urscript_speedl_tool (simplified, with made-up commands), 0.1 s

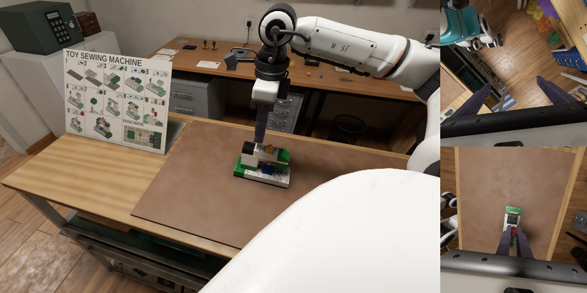R 104 356 424, 0 100 0, 30 0 95, 14. L -454 96 -147, 0 100 0, -73 0 -68, 128. Base. Head -43 43. Camera 1371, 0 68 73, 100 0 0

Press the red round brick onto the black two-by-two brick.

right: speedl(in_tool([0.000, 0.000, 0.000, 0.00, 0.00, 0.00]), a=5)
right: rq_move(254)
left: speedl(in_tool([0.000, 0.000, 0.000, 0.00, 0.00, 0.00]), a=5)
left: rq_move(0)
set_base([0.000, 0.000, 0.00])
set_head([0.00, 0.00])
